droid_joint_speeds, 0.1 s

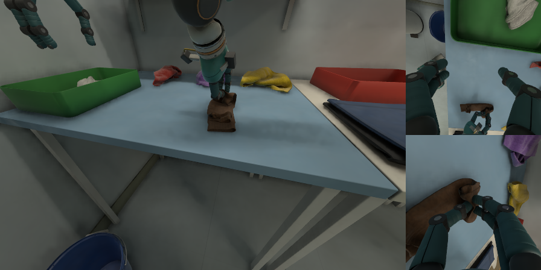R joints 119 52 -112 113 -121 85 -40, 542 -223 52, 47 -47 -75, 52 -53 67, 0, tips 0 -10 146, 12 6 147, -12 6 148. L joints 112 40 -66 56 -92 99 11, 640 125 176, 1 0 -100, 87 -50 0, 90, tips 0 54 145, 12 -53 147, -12 -53 147. Torso joints 410. Base. Head -20 35. Camera 182 -30 176, 77 -28 -58, -34 -94 0

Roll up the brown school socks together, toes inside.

[-0.06, -0.15, -0.11, 0.14, -0.31, 0.13, 0.18, 1.00, 0.000, 0.000, 0.000, 0.000, 0.000, 0.000, 0.000, 0.000, 0.000, 0.00, 0.00, 0.00, 0.00, 0.00, 0.00, 0.00, 0.28, 0.000, 0.000, 0.000, 0.000, 0.000, 0.000, 0.000, 0.000, 0.000, 0.000, 0.000, 0.000, 0.00, 0.00, 0.00]
